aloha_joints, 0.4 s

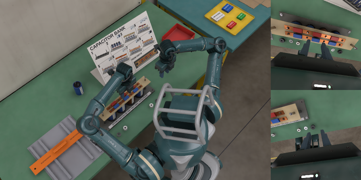R joints 123 54 -86 117 -57 108 -113, 330 -213 172, -1 0 -100, 2 -100 0, 33. L joints 123 16 -95 94 -58 93 -103, 391 12 146, 0 1 -100, 1 -100 -1, 38. Torso joints 243. Base. Camera -191 476 1394, 39 -35 -85, -69 -72 -1
[2.146, 0.286, -1.661, 1.636, -1.018, 1.625, -1.796, 0.34, 2.155, 0.950, -1.498, 2.042, -0.989, 1.886, -1.966, 0.30, 0.243, 0.000, 0.000, 0.000]

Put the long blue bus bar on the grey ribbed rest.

[2.123, 0.287, -1.674, 1.660, -1.043, 1.597, -1.784, 0.34, 2.144, 0.982, -1.498, 2.032, -1.015, 1.910, -2.009, 0.30, 0.243, 0.000, 0.000, 0.000]
